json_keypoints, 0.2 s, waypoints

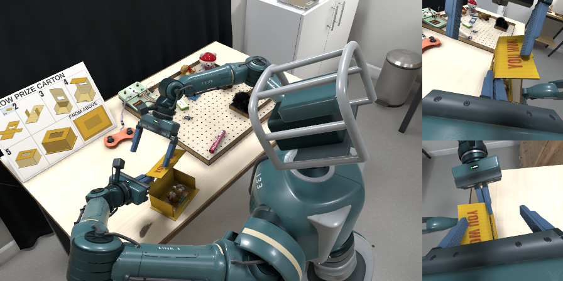R 486 23 939, 1 65 -76, 100 -1 0, 109. L 469 57 883, 0 -90 -43, -100 0 0, 2. Base. Camera -49 569 1712, 36 -62 -69, -87 -50 -1
{"right": {"points": [484.8, -54.9, 1030.9, 421.2, 23.4, 939.3, 550.5, 21.9, 939.4]}, "left": {"points": [469.4, 165.0, 935.3, 458.0, 56.9, 883.1, 480.2, 56.8, 883.2]}, "base": [0.0, 0.0, 0.000]}

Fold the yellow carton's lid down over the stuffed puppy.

{"right": {"points": [460.8, -53.9, 997.3, 396.0, 23.7, 905.8, 525.7, 22.9, 905.1]}, "left": {"points": [444.5, 164.7, 932.6, 446.4, 56.6, 879.7, 466.1, 56.7, 884.0]}, "base": [-0.1, -0.1, 0.000]}
